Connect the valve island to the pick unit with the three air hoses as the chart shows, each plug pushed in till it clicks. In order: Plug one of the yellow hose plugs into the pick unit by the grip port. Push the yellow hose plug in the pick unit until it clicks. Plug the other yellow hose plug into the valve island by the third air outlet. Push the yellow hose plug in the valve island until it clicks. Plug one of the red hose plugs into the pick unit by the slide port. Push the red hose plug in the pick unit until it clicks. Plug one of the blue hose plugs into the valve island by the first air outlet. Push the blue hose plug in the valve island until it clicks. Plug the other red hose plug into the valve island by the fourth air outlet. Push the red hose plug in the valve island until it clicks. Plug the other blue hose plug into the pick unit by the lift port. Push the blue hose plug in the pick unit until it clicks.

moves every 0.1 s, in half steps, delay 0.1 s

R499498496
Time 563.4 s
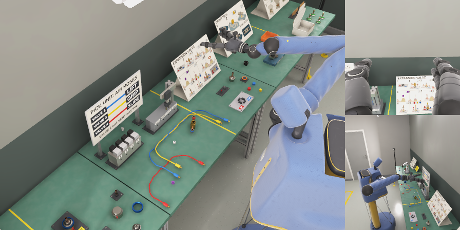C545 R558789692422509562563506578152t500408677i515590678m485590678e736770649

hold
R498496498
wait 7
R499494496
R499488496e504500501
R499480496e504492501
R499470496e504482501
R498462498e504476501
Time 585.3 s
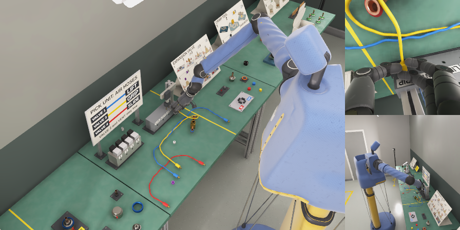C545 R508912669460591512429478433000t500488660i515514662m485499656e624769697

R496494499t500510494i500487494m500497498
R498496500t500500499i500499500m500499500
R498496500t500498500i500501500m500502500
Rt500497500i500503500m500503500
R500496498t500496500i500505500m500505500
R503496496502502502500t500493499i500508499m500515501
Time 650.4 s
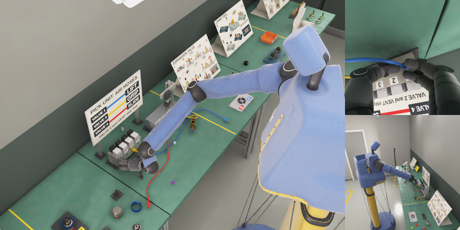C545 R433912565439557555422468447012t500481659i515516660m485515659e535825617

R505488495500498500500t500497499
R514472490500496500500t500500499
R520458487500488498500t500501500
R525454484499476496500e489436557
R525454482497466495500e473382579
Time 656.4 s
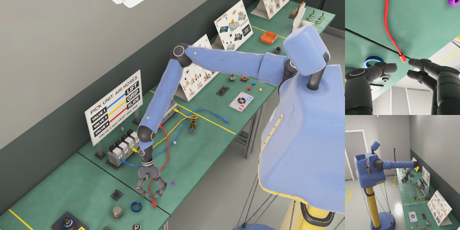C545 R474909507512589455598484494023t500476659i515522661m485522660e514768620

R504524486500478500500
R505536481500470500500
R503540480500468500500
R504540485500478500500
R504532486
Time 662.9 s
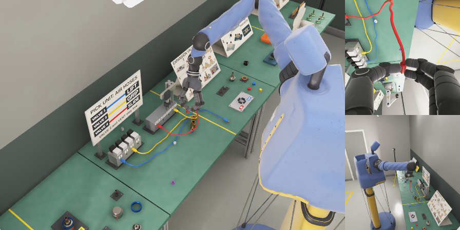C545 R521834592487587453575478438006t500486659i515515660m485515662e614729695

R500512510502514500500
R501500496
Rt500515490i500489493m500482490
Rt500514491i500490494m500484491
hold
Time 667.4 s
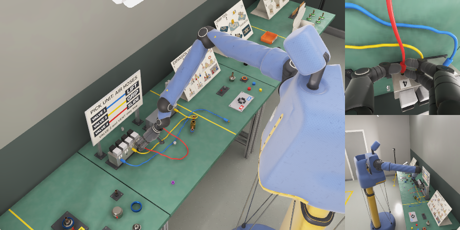C545 R455913594450587505443472423006t500486659i515514660m485515663e548770664

R498490502t500517489i500487492m500481489
R499494504t500519487i500486491m500479487
R499498504
R500500502
R498502500
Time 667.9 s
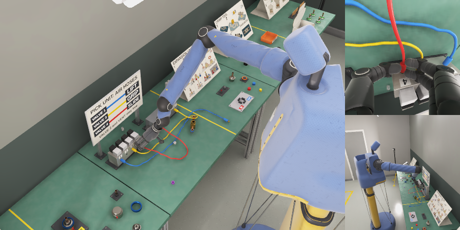C545 R454912595450587505443472422006t500486659i515514660m485515663e549770664

R496502499
R494498501
R491498505
R491498505
R493498503
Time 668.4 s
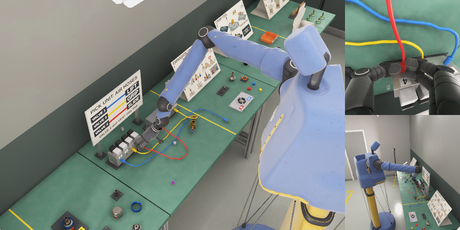C545 R453912596450587505443472423006t500486659i515514660m485515663e549770664

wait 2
R498498500m500480488
Rt500513491i500490494m500485491
R500498498t500502496i500498497m500495495
Rt500495500i500504500m500503498
Rt500493500i500505500m500504498
R503496496502502502500t500493501i500506501m500505499
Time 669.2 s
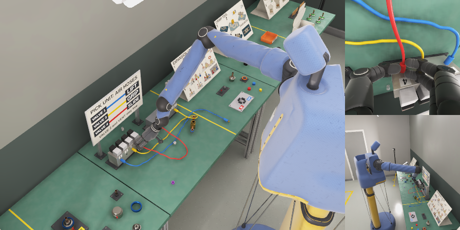C545 R453912596450587505443472423009t500484658i515516659m485516660e549770664

R507496493504514513500t500496501i500503501m500503500
R512498490507526521500t500499500i500501500m500501500e497532491
R513498492510532526500t500501500e491542482
R512500490512534528500i500499500e484552471
R510500489516536529500
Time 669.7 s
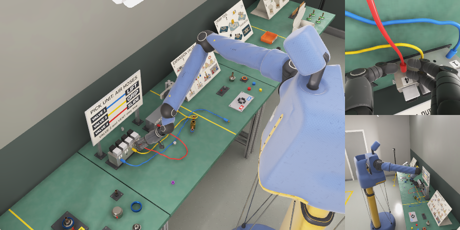C545 R455912595440578520434466433018t500479658i515520660m485519660e548776662

R512502490518536527500
R512502490519534523500e495606457
R509500491517530521500e504610452
R507498491514522516500e506590460
R505498495
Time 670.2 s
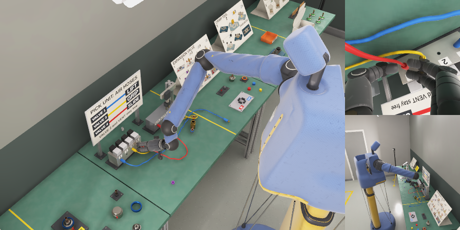C545 R457912594435560547424459449017t500480658i515519660m485519660e547799652

hold
hold
hold
hold
hold
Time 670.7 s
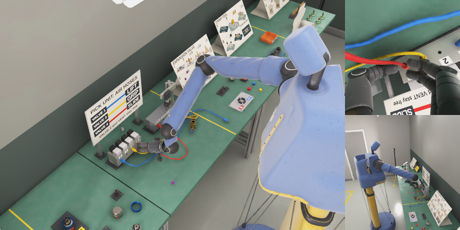C545 R457912594436558550424459450017t500480658i515519660m485519660e548806650

R501494496
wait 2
Ri500499500m500499500
Rt500505500i500495500m500495500
R500496500
Ri500495500m500495500
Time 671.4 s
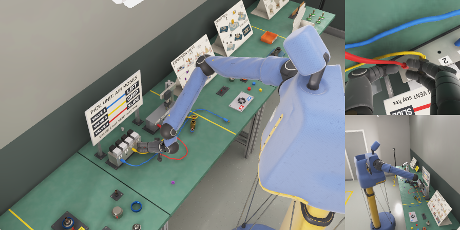C545 R457912594436558550424459450012t500482659i515516660m485517660e548806650

R500498500t500503500i500495500m500495500
Rt500503500i500495500m500495500
R500496498t500504500i500495500m500495500
Rt500504500i500495500m500495500
R500496498t500504500i500495500m500495500
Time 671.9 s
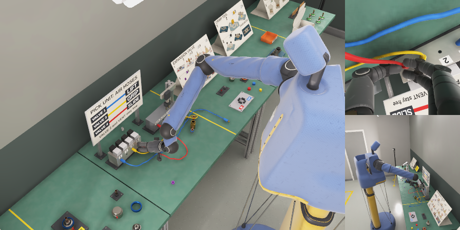C545 R456912595436557550424459450000t500487659i515510660m485510660e548805650

R498496500t500505500i500494500m500495500
R493496503t500500499i500498499m500498500
R489496506t500508495i500493496m500495497
R484496510t500515490i500487492m500490493
R482496511t500521487i500484490m500486491
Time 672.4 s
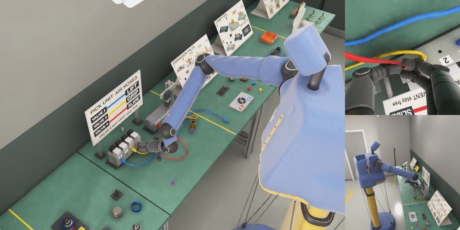C545 R456912595436558550424459450000t500487658i515507660m485503659e547804650

R480494513m500490493
R480494513t500517490i500486492m500494496
R482494509t500515492i500487494m500496497
Rt500512494i500489496m500498499
R484494510t500510496i500491497m500499500
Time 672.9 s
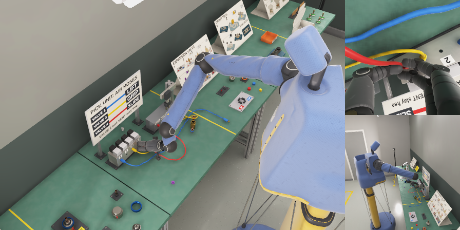C545 R455912596436558550424459450000t500488657i515507659m485499656e546802650

R491496505t500508497i500493498m500501501
R500496498t500506499i500495499m500503502
R507496493t500504499i500496499m500504501
R509496491m500503501
R509496491t500504498
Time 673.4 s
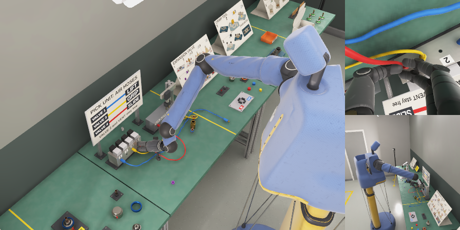C545 R455912595436558550424459450000t500489659i515508661m485503658e547804650

hold
Rt500505497m500499500
Ri500494497
hold
R503498496t500501498i500499498m500504501
R500498498t500493499i500507499m500513501
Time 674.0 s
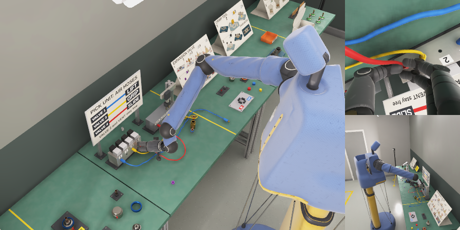C545 R456912595436557551424459450000t500489659i515509661m485503659e548805650

R503496496t500488501i500513499m500514501
Rt500487500i500513500m500515501e488488496
R503494496t500492500
R501490496t500497499i500503500
R509474491
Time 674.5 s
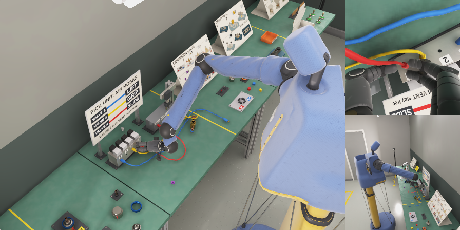C545 R456911595435557550424459450023t500476659i515522660m485521660e547804650

R523456483500498500500
R534446479500488500500e523478534
R538442480500478498500e499414546
R538444480500474498500e481376546
R534462489499476496500e473366532
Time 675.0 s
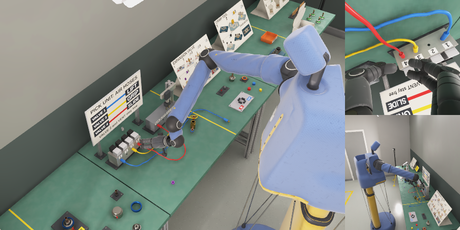C545 R462900591431558543430459442023t500476658i515522660m485522660e553801657

R530480501499480496500e465366517
R529486509499482496500e465368507
R529486509499482496500e470378499
R529486511499484496500e471390491
R529488509499484496500e473402490
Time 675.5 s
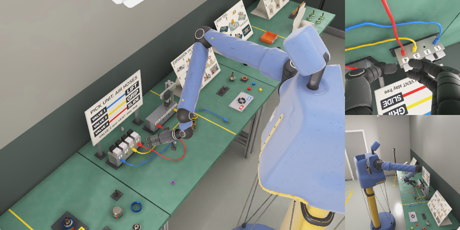C545 R470895592426560529440460430023t500476658i515522660m485522660e545769661

R529488509499482496500e494424501
R528492513499482496500
R526494514498482498500
R524492516500482498500e590532573
R524494516500482498500e583526562
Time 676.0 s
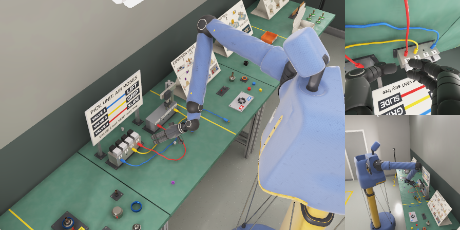C545 R477894595424563517451462422023t500476658i515522660m485522660e548754665

R522494512498482500500e564510545
R523496510498482500500e560506540
R528496515500476498500e579506549
R541496525501466496500e608500562
R553498535501456494500e631492567
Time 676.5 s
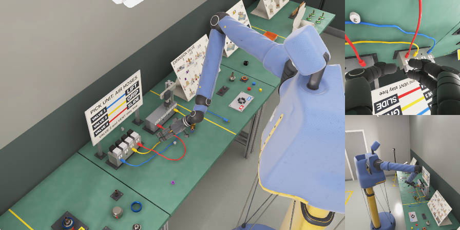C545 R484893599424565503466464413023t500476658i515522660m485522660e567758679

R559496540501448494500e642486563
R562496542501444494500e643480555
R566498543501440492500e641484545
R568502543504436490500e640496536
R565498547506434491500e622500525
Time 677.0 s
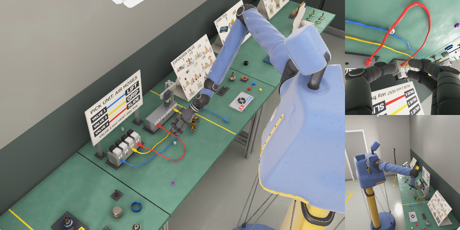C545 R501893610435569469510467406023t500476658i515522660m485522660e603755694

R566500545506434491500e597510515
R562500544507434491500
R562500544509436493500
R560500542509436493500e526524500
R562502542509434493500e524544500
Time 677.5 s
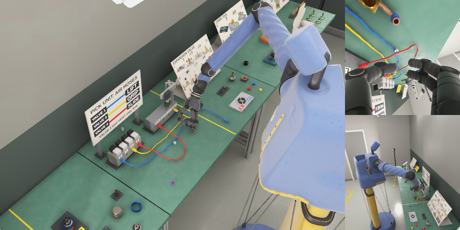C545 R518894621465575444560472425023t500476658i515522660m485522660e624753698

R575502548511428494500e502530498
R573500548511428496500e466502497
R566504543511434498500e452496496
R564506541511436498500e450498494
R566506541510436500500e452498494
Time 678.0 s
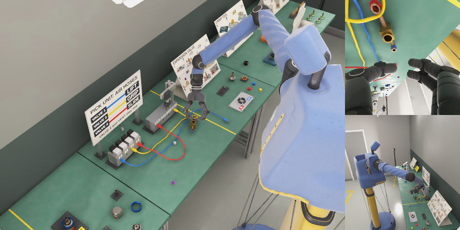C545 R537896633501581441593477471023t500476658i515522660m485522660e624758698

R571506540510434500500e459506493
R574510542510436502500e462504496
R578512545510436502500
R578512545510438504500
R582516545508440503500
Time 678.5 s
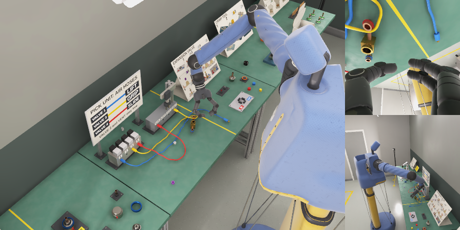C545 R556899645528586457595482526023t500476658i515522660m485522660e617757697

R586518548507444505500
R587520550507450505500e528512504
R580518545506464501500e536516504
R567516537
R543510525502496498500
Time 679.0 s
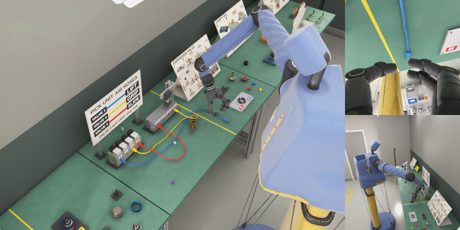C545 R578905658539589474577484562023t500476658i515522660m485522660e624758698

hold
R504498501
hold
hold
hold
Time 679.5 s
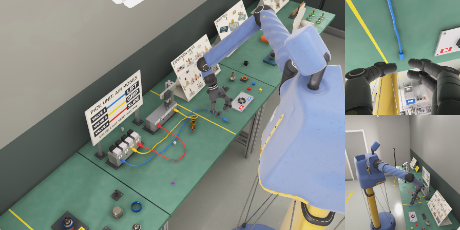C545 R581906660540588475576484563023t500476658i515522660m485522660e627758698

hold
R504498499
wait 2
R500496498
hold
R503500496
R507514493
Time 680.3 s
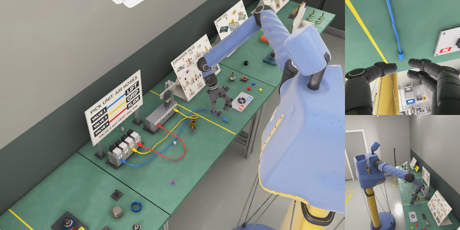C545 R582906661540588475576483562023t500476658i515522660m485522660e628758698

R512530490
R512542486
R515548484e486530496
R512546486500498502500e490530496
R512536490e492524497
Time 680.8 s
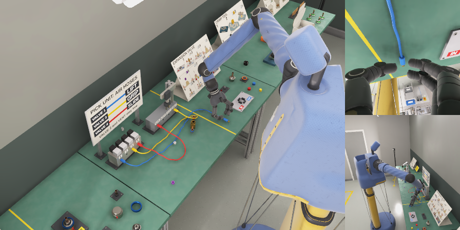C545 R584916658540588475576483563023t500476658i515522660m485522660e624763698

R505522495502500502500
R503512496
hold
Rt500500501
hold
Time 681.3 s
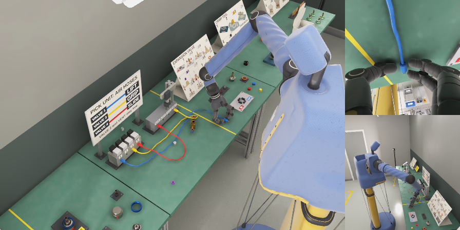C545 R585922657540589476576483563023t500476658i515522659m485522660e623766697

Ri500500501
Rt500504501i500497501m500496500
R503500496i500496501m500495500
R505498497t500504501m500495500
R503500494t500503500i500496501m500495500
R503502494t500503500i500496501m500495500
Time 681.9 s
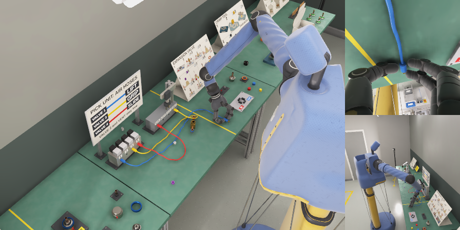C545 R586922657539589476576483563016t500480659i515520659m485518660e624766697

Rt500503500i500496501m500495500
R501502496t500499500i500496501m500499500
Ri500496501m500500499
Ri500496501
hold
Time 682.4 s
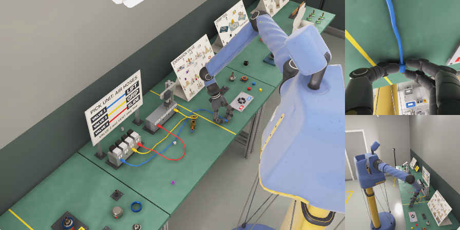C545 R586922657539589476576483563011t500482659i515517659m485514661e624766697

Ri500496501
hold
hold
R501498496t500504498i500500501m500498499
R501496496t500511494i500494498m500492496
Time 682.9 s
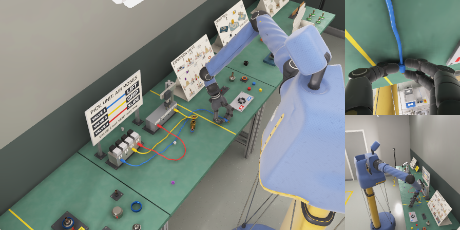C545 R586922657539589476576483563010t500481659i515514658m485515660e624766697

R501492496t500517490i500489494m500487493
R501486496t500517490i500487493m500485492
R499472496t500515492i500489495m500486493
R492458497t500512493i500491496m500488494
R480448497
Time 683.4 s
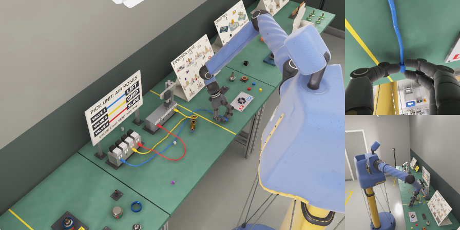C545 R585918657539589476576484563007t500484659i515513659m485514660e625765698

R472448496t500513491i500490494m500487493
R479466495
Rt500515490i500489493m500486492
Rt500514491i500489494
Rt500512492i500491495m500488494
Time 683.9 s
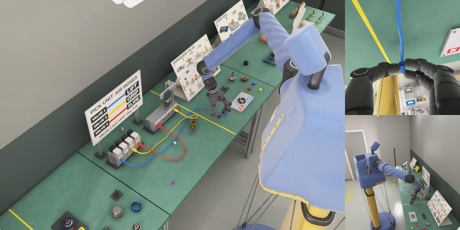C545 R581910656539589476576484563007t500484659i515513659m485514660e626762698

R500494498
R489474492500502500500
R476454488500508500500
R464436484500524498500
R458426481501542496500t500513491i500490494m500487493
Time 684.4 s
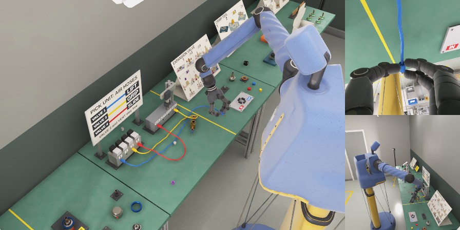C545 R577903655538589474579484559007t500484659i515513659m485514660e627761698

R454426481500552498500e530478505
R454430481500556498500t500515490i500489493m500486492
R452434482498558498500t500517489i500487493m500484491
R452440482498558498500t500517488i500487492
R452444482498558498500t500519488i500485492m500482491
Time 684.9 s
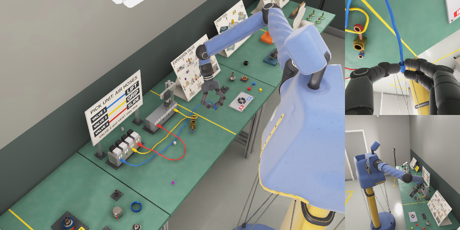C545 R563885650523588459597481514007t500484659i515513659m485514660e637756699

R452446482498558498500
R453450480496560497500
R453454480496560499500
R452456482498560500500
R452458482498560500500
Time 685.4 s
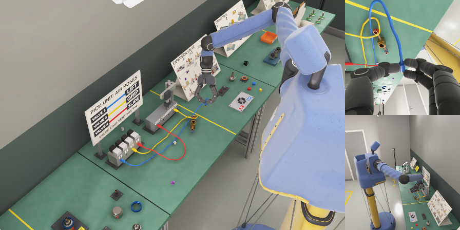C545 R549872645500587451589478461006t500484660i515512660m485513661e649754699

R449462480498560500500
R447466479498562500500
R445468477498562502500
R443472477498560502500
R443478477498560502500
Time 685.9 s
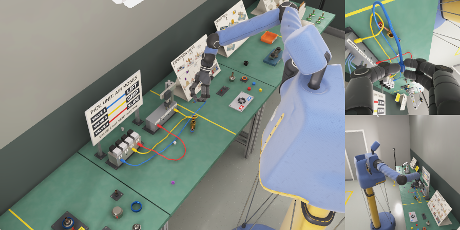C545 R534862641474587457554476419006t500484660i515512660m485513661e658753698

R445484477498556502500
R466490483500536502500
R489494492
R500496498500502502500t500518487i500487492m500484490
R502498498t500515490i500490494m500487493
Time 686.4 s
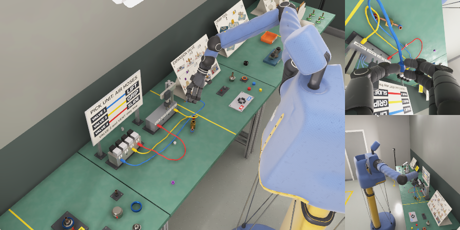C545 R524860637461586467525475406006t500484660i515512660m485513661e656754698

R500500498500502502500t500514490
R486510496500510502500
R472522496500520500500
R460534494500532500500t500515490e461504506
R455540491500546502500t500517488i500488493m500485491e453504503
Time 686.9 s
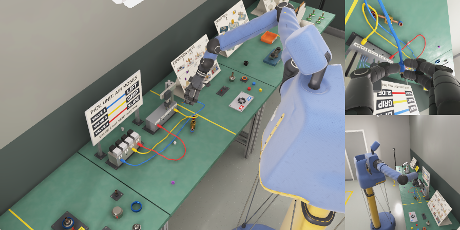C545 R519864637458586470515474404006t500484660i515512660m485513661e654754698

R456540487500554502500t500519487i500487492m500484490
R460542484498556502500t500519486i500486491m500483490
R467546477498556502500
R474550474499558504500
R484558471501556504500
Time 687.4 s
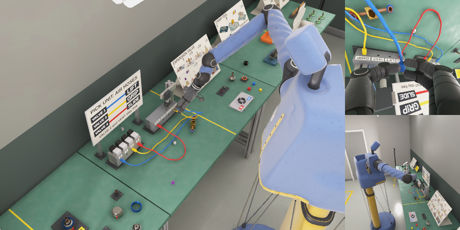C545 R508876634448585493467472410006t500484660i515512660m485513661e637758699

R493566470502552502500e410536490
R495578479500540502500e419538485
R491590493500526502500e437542486
R484592510
R477586519502504500500
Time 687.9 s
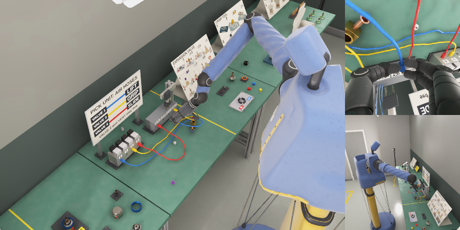C545 R504898631447584512438471428006t500484660i515512660m485513661e615768696

R475566520
R477546519
R486520510
R498504502
Rt500518487i500488492m500484490
